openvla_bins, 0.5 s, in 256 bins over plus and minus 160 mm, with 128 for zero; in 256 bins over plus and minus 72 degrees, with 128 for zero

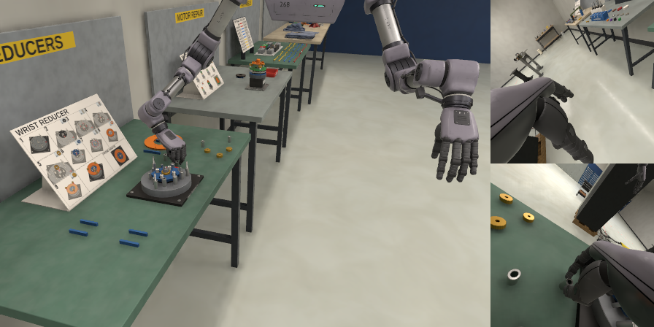R -273 -7 1434, -3 89 46, 90 22 -37, 3, tips 14 32 124, 21 57 125, 5 44 72, -11 40 63, -27 38 57. L 478 2 875, -3 89 46, 25 -44 86, 96, tips 15 12 123, 26 -105 124, 5 -106 125, -16 -106 122, -40 -102 103. Base. Camera 692, 3 -89 -46

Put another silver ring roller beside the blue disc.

115 111 84 128 148 138 0 129 129 129 128 127 128 128 128 124 128 129 124 128 129 126 128 128 128 128 128 128 255 128 128 128 128 128 128 128 128 128 128 128 128 128 128 128 128 128 128
